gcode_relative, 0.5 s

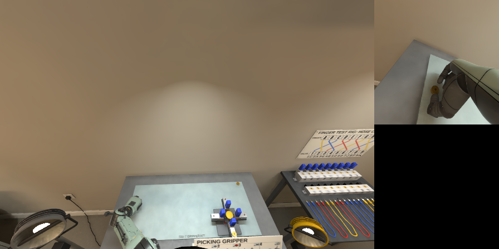R 501 411 20, 3 13 -99, 98 -18 0, 21, tips 22 28 129, 23 84 130, 8 53 89, -13 48 80. Base. Camera 117 6 1071, 80 5 -60, 7 -100 0

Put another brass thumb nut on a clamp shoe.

G91 G1 X0.1 Y0.1 Z-10.7 A0.0 B0.0 C0.0 S20.8
